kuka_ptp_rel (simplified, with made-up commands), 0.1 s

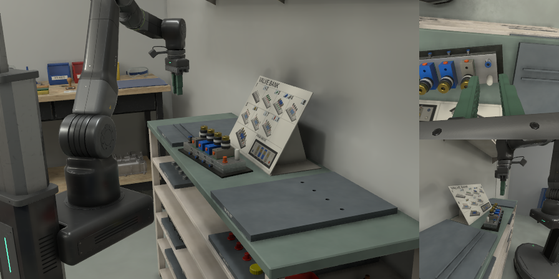R joints -21 33 70 0 76 46, 583 127 242, 0 0 -100, 43 90 0, 24. Torso joints 492. Base. Camera -715 -1007 548, 76 58 -28, 60 -80 -3

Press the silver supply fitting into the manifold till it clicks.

END
